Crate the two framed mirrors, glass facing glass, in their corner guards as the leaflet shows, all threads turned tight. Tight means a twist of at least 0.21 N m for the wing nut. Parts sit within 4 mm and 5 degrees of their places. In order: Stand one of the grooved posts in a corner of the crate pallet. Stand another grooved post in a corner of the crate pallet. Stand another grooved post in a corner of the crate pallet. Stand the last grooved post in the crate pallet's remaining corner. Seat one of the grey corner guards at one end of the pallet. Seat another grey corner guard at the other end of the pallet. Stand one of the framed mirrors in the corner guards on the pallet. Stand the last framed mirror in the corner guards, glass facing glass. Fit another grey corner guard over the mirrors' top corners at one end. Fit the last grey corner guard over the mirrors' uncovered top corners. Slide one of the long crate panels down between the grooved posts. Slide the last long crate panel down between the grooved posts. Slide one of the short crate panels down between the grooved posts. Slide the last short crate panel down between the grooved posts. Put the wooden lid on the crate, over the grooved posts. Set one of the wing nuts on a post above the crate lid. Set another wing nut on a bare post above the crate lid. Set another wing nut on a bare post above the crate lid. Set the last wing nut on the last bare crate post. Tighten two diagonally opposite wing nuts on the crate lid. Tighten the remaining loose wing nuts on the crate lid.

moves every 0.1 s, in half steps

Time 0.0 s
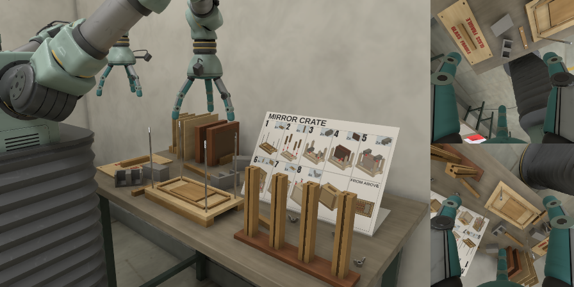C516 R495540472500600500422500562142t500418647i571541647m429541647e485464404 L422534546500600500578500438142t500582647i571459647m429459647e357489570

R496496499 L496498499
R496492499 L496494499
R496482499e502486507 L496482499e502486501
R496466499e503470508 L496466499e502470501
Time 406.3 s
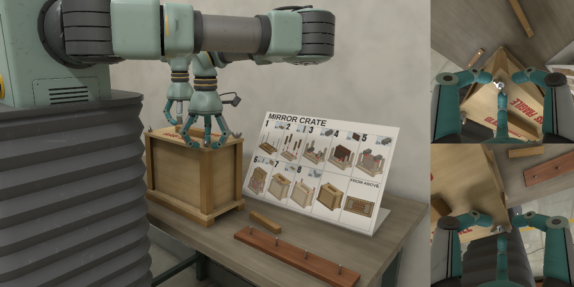C516 R495562465500600500493500400036t500474633i522513632m477513632e543495414 L472562531500600500587500550036t500526633i523487633m478487633e407488555

Ri496498500m504498500 L488496498i496503500
R498496499t500503500i496497500m504498500 Lt500497500i495502500m504503500
R498496499500502500500t500503500i496497500m504498500 L497498497500502500500t500497500i495502500m504503500
Rt500503500i496498500m504498500 Lt500497500i495502500m504503500
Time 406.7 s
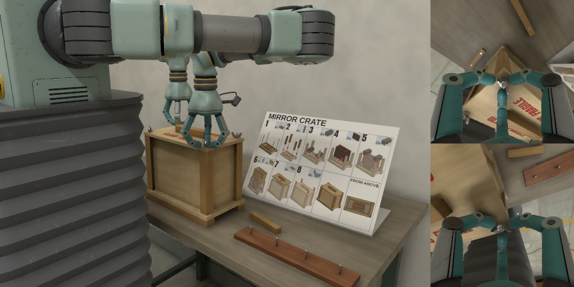C516 R495561465500600500492500400024t500479633i517510632m482510632e543495414 L471562531500600500588500548024t500520633i517490633m483490633e406488555

R498498499t500504500i496498500m504498500 L499498497500502500500t500496500i496503500m505502500
R498498499500502500500t500504500i500501500m504498500 L498498499500502500500t500496500i496503500m505502500
R498498499501504498500t500504500i501500500m504498500 L496496499500504500500t500496500i496503500m505502500
R496498499501508498500t500504500m504498500 L496496499500508500500t500496500i495503500m504503500
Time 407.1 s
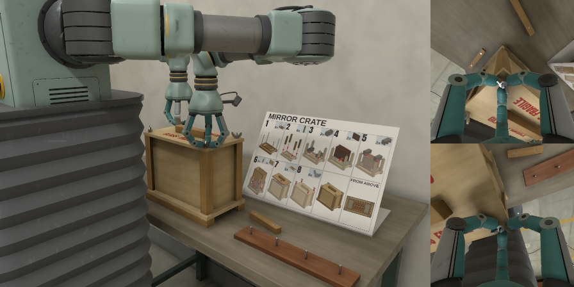C516 R495562465500600500491500400017t500484633i516509633m487508632e543495414 L471562531500600499588500547014t500516633i513493633m488493633e407487555

R496498499500518500500t500504500m504497500 L496496499501518498500t500501500i495503500m504503500
R496498499500530500500t500500499i498499499m501499499 L498498499500530500500t500501499i495503499m500501499
R499498497500546500500t500504496i491496495m506496495 L498498499500544500500t500499499i499502499m501501499
R497498497500558500500t500509493i485492490m512492489 L498498499500556500500t500492496i493505494m507504494
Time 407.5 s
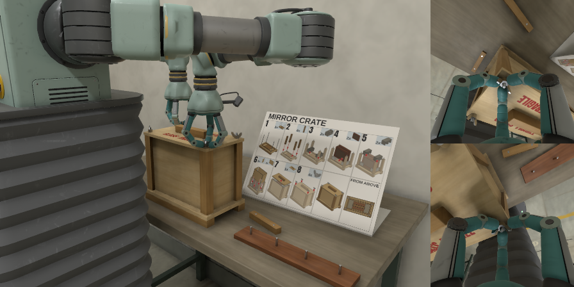C516 R495562465500600500475500403015t500485632i517508633m489507632e543497414 L471561531500600500595500532011t500517633i509493634m489494633e407486555

R497498497500566500500t500511492i482492488m514491488 L498498499501562498500t500488493i488509488m514507489
R496496499500568500500t500509494i485495490m513492490 L498498499501566498500t500485490i483512484m518510485
R496496499500568500500t500509494i485497490m514491489 L497496501500566500500i485513485
R497496497500568500500t500510493i488501494m515489487 L498496499500568500500
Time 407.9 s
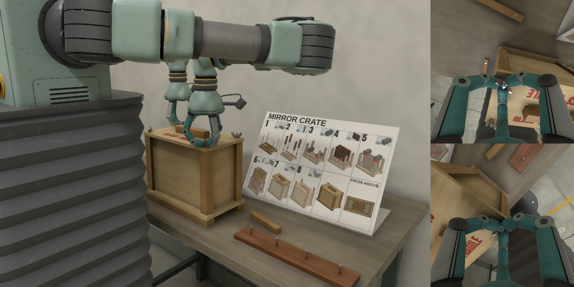C516 R495562465500600500438500421009t500487631i512501629m490508631e543501414 L471562531500600500600500494008t500515633i508493633m491495632e407484555

R495496496500568500500m515488487 L500496500500568500500m517509486
R495496496498568499500i487502493m514487486 L500496500501568498500
R494496498498570499500 L500496500500566500500
R496496499500570500500i486503493 L500496500500566500500
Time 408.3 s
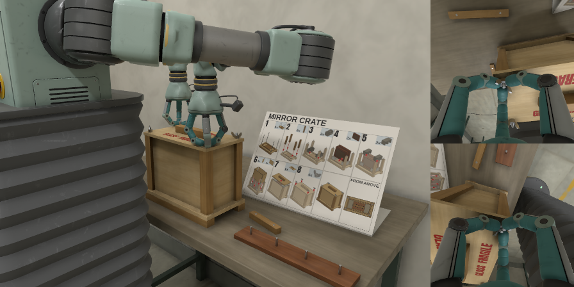C516 R495562465499600500412499453009t500488631i512501630m490508632e542505414 L471562532500600500589500454008t500515633i508492633m491495632e407482554

R496496499501570498500 L500496500500566500500
R494496498501566498500i486504493m513485485 L500496500501564498500
R494496498499554497500 L501496498501552498500i487515485
R494496498498540499500i485506494m513483485 L499496497500538500500
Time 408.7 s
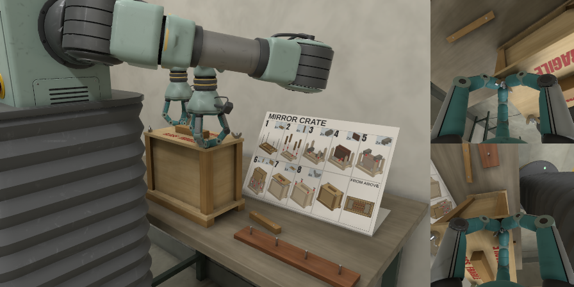C516 R495562465500600500400500490009t500488631i513500629m491509632e542508413 L471562532500600500566500424008t500515633i507492632m490496632e408481554

R496496499500528500500 L499496497500528500500
R496496499500524500500i484508494 L499496497500524500500
R496496499501524498500i484509494m512482485 L499496497500524500500
R496496499499524497500 L499496497500522500500i488516485m518507486
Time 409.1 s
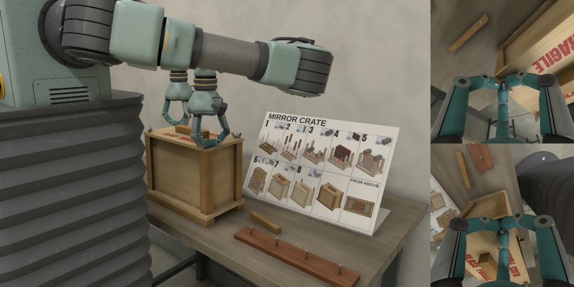C516 R495562465499600501400499506009t500488631i513500630m490509632e541510413 L471562532500600500553500415008t500515633i507492632m490496632e408480554

R498498499500492500500 L496498499500492500500
Ri484511494m511481484
hold
Li488517485
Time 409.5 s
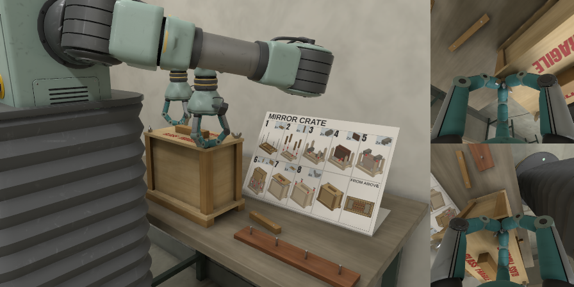C516 R495562465499600501400499502009t500488631i512501630m490509632e541510413 L471562532500600500555500417008t500515633i507492633m491496632e408480554

Ri485510494m512480483
L498496499500514500500
L499496497500536500500
L499496497500556500500
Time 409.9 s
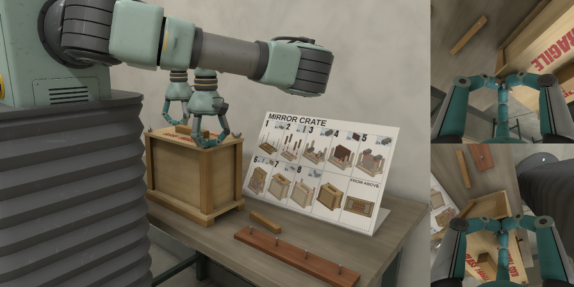C516 R495562465499600501400499502009t500488631i512501630m490509632e541510413 L471562532500600500545500411008t500515633i507492633m490496632e408480554

L499496497500564500500
L499496497500568500500i489519485m518506486
L499496497500568500500
L499496497500560500500
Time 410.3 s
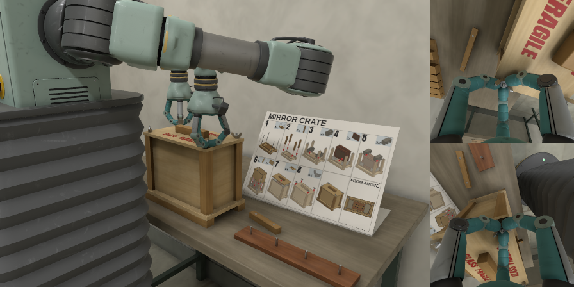C516 R495562465499600501400499502009t500488631i512501630m489509632e541510413 L472562532500600500507500400008t500515633i506491633m490496632e409478553

L499496497500546500500
L499496497500534500500
L499496497500526500500i491521485m518504487
L499496497500524500500
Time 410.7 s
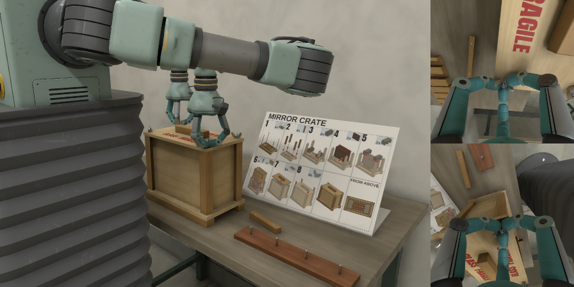C516 R495562465499600501400499502009t500488631i512501630m489509632e541510413 L472562532500600500487500401008t500515633i505491632m491497632e409477553

L499496497500524500500i493522485
L499496497501524498500
L499496497501524498500
L500496496501524498500i493523485m517502488
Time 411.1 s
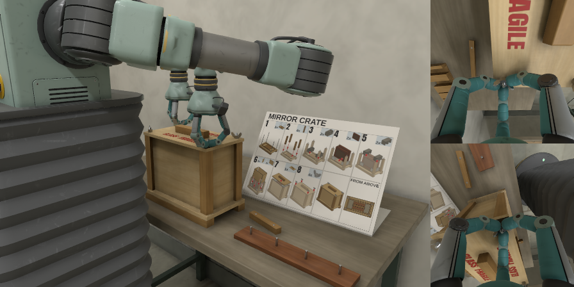C516 R495562465499600500400499502009t500488631i512501630m489509632e541510413 L471562532500600500474500403007t500515633i505490632m492497632e409477553

L500496496500526500500
Ri486510495m512480483 L501496496502526501500
R499498497500500500500 L499498497500496500500
hold
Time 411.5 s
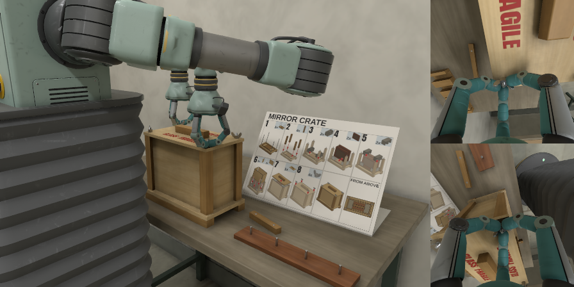C516 R495562465499600501400499502009t500488631i512501630m489509632e542510413 L471562532499600499468499405006t500515633i503491631m492497631e409477553

hold
Lt499485489i495522487
hold
R498498499501500498500t500507495i491505496m512486487 L499496497503500499500t499489492i495516490m513502492
R498498499499490497500t500502498i497501499m504495496 L499496497503490499500t500496498i498505498m505501498
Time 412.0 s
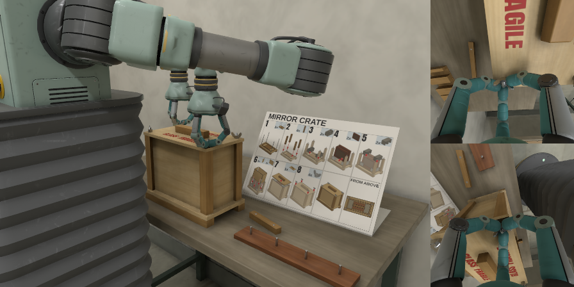C516 R495562465499600501400499501009t500488631i512501630m489509632e542510412 L471562532500600499472499404006t500515633i503491631m492497631e409477553

R498498499499480497500t500499500i501500500m499500500 L499496497505480498500t500501500i501500500m499500500
R498496499499472497500t500498500i502501500m498501500 L499496497503472497500t500502500i502499500m498499500
R497496497499472497500t500496500i503502500m497502500 L499496497503470499500t500504500i503499500m497498500
R497496497501480498500t500495500i503503500m496502500 L499496497500478500500t500504500i504499500m497497500
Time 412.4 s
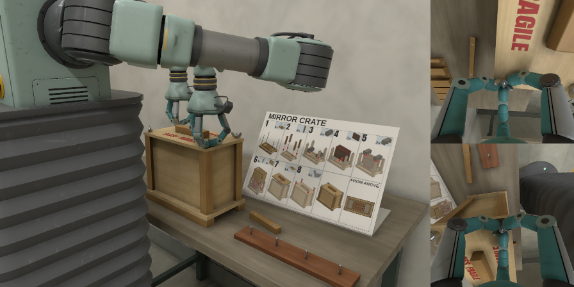C516 R495562465500600500401500485014t500485631i514502630m487510632e542508414 L471562532501600501487501401012t500519633i505489631m490496632e409477553

R499496497500490500500t500488501i509509501m490505500 Lt500512499i517494500m487491500
Ri508509502m491503501 Lt500509500i520493500
R498496499t500492501i507508502 Lt500505500i521495500
L496496499i512500500
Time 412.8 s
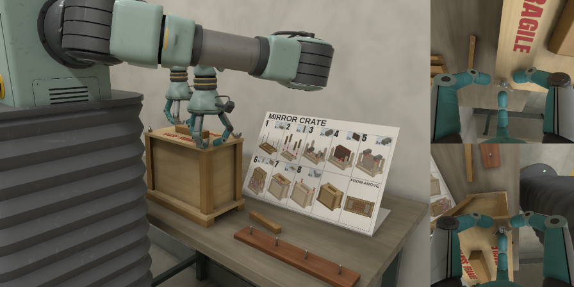C516 R495561465500600500402500482034t500474632i522511632m478513633e542507413 L472561532500600501490501401039t500528633i525483632m478488632e409477553

R496490499i501503501 L496492499i502502501m498499501
R498472499m499500500 L496474500t500499500i497503501
R498448499 L493454502i496502501
R498416499 L474430512
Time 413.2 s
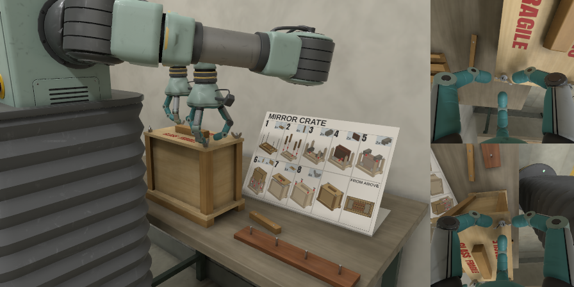C516 R495556465500600500402500482036t500473632i523513632m477513633e542505414 L471557533500600501490501401038t500527633i524486633m477487633e408475553

R496388499 L452414525
R496362499 L428402539
R496348500 L414396546
R496346500 L414400546
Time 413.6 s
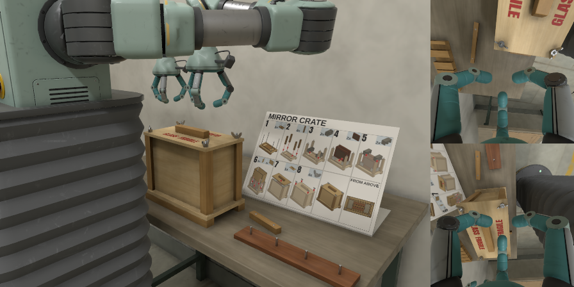C516 R495532465500600500402500483037t500474632i523513632m477513633e542490416 L459540540501600501490501401037t500526633i524487633m477487633e394465554

R496352499 L422412541
R497380497 L441434531
R499410497 L462454520
R499450497 L481474510
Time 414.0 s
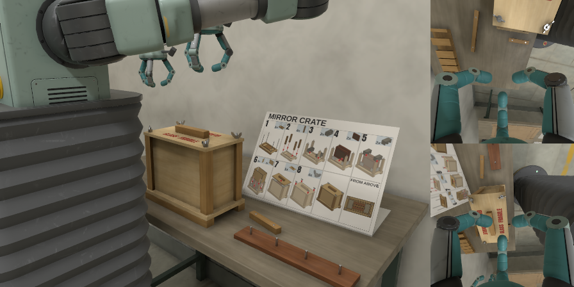C516 R494512465500600500402500483037t500474632i523513632m477513633e540474416 L449529545501600500490501401037t500526633i523487633m477487633e380459554

hold
hold
hold
R499498497
hold
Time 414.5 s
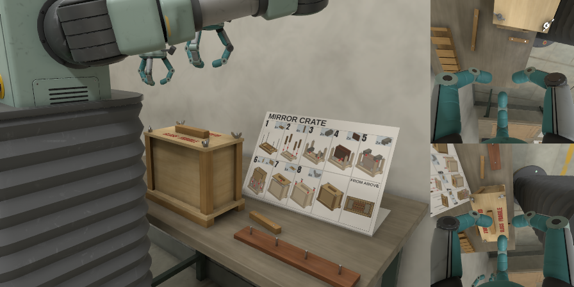C516 R495511465500600500402500482037t500473632i523513632m477513633e540472416 L449528546500600500490500401037t500526633i523487633m477487633e379458554

hold
hold
hold
hold
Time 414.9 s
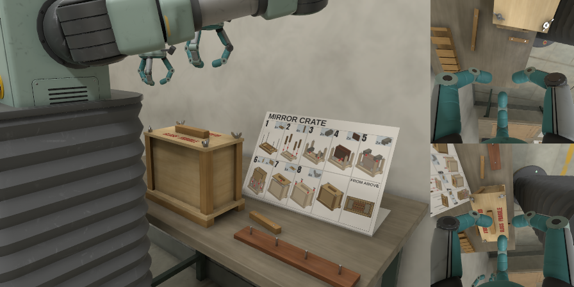C516 R495511465500600500402500482037t500473632i523513632m477513633e540472416 L449528546500600501490501401037t500526633i523487633m477487633e379458554

hold
hold
hold
hold
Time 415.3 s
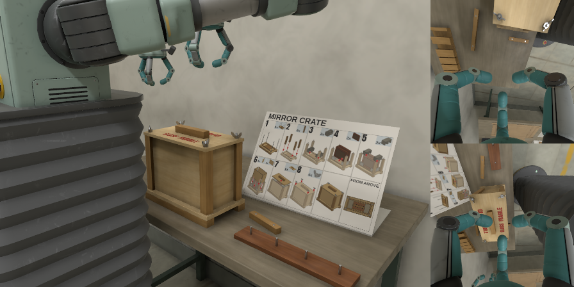C516 R495511465500600500402500482037t500473632i523513632m477513633e540472416 L449528546500600501490501401037t500526633i523487633m477487633e379458554

done
